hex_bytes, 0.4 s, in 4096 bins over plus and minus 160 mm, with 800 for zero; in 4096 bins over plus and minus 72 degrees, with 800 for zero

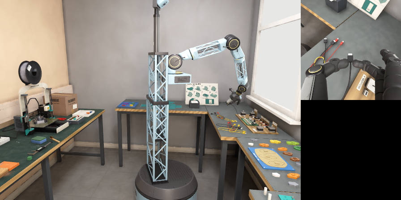R 837 502 2112, -16 75 64, 89 -16 42, 9, tips 0 -18 158, 30 94 177, 0 14 161, -30 95 176. Base. Camera 635, 0 21 98, 100 0 0

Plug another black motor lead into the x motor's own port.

91885046180C749760FFF8008277E78008008008007C07CC800800800800800800
